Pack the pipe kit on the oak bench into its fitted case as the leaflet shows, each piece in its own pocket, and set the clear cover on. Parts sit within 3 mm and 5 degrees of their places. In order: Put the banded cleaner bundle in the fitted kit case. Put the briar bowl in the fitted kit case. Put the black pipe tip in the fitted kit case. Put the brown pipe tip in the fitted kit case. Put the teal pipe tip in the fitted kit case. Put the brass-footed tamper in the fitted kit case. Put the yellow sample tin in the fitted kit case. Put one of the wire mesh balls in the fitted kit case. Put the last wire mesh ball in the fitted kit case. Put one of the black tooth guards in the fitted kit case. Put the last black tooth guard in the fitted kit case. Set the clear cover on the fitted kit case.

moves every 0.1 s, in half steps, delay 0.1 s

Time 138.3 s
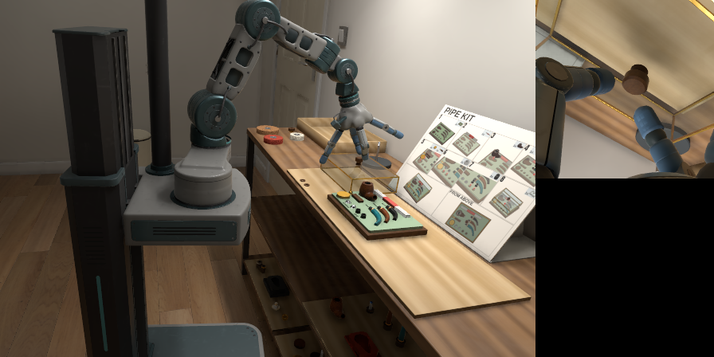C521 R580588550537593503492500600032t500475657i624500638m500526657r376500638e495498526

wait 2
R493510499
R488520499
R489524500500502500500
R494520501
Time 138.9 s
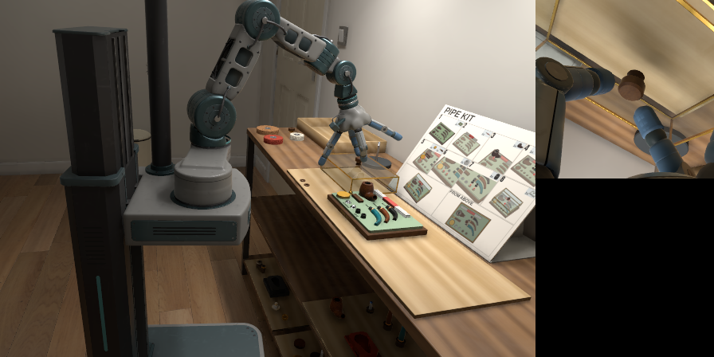C521 R579591550537593503492500600032t500475657i624500638m500526657r376500638e494498527

R498512501
R499504498
hold
Rt500504500m500496500
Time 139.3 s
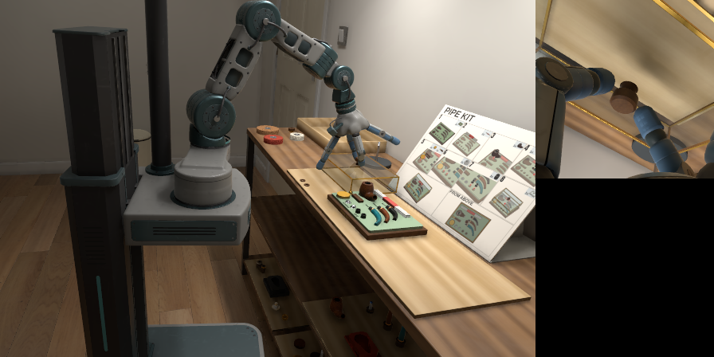C521 R578593550537593502493500600032t500475657i624500638m500526657r376500638e495498527

hold
Rt500504500m500496500
Rt500504500m500496500
Rt500504500m500496500
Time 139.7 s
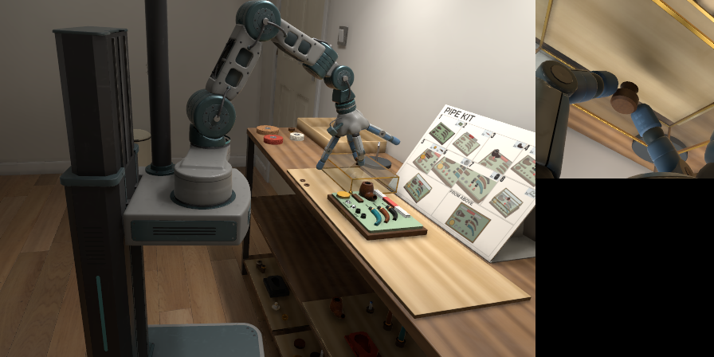C521 R578593550537593502493500600024t500479657i624500638m500522657r376500638e495498527

Rt500499500m500496500
Rt500502499m500498499
Rt500505498i496500504m500493497r504500504
Rt500506497i493500506m500493496r507500506
Rt500506498
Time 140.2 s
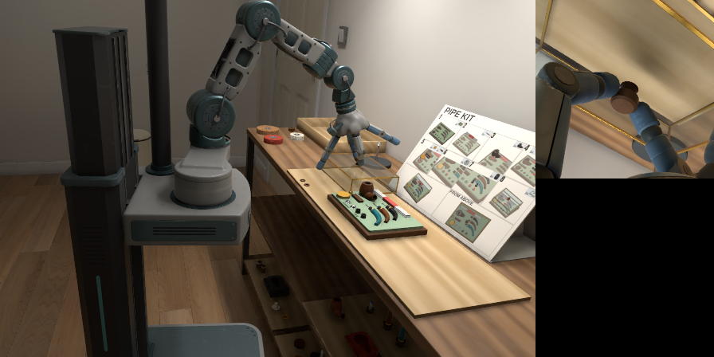C521 R578593550537593502493500600020t500481657i622500640m500519657r378500640e495498527

Ri493500505m500493497r507500505
Rt500505498i493500505r507500505
Ri493500505r507500505
Ri493500505r507500505
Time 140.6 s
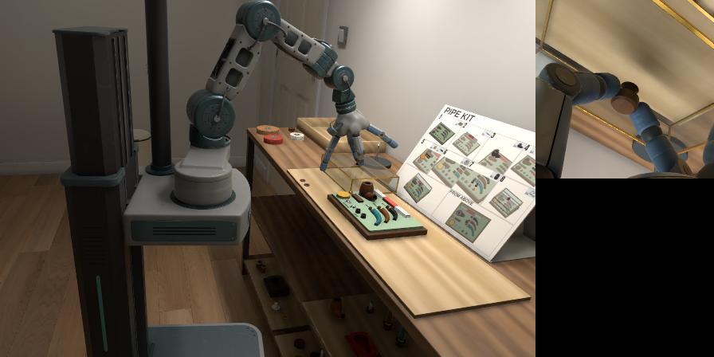C521 R578593550537593502493500600019t500481657i614500646m500520657r386500646e495498527

R500496500i493500505r507500505
R500488500i493500504r507500504
R500468500
R500448496
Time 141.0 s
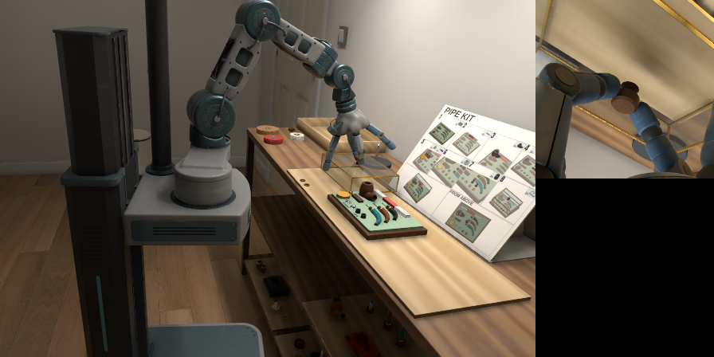C521 R578592550537593502493500600020t500481657i605500652m500520657r395500652e495498527

R500424476i498500501m500492496r502500501
R501414447
R499430415
R498460393
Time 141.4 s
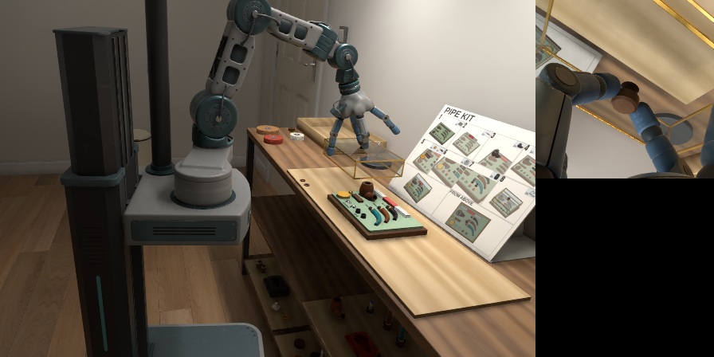C521 R578576543537593503493500600019t500481657i603500653m500520657r397500653e489495523

R499482380
R500494377
R498498378
R498500378
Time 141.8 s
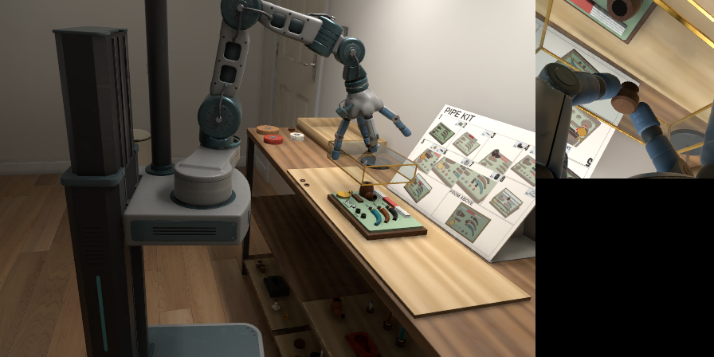C521 R578573518537593503493500600019t500481657i603500653m500520657r397500653e485492516

R499504380
R499514384
R497534409
R498550437e530510478
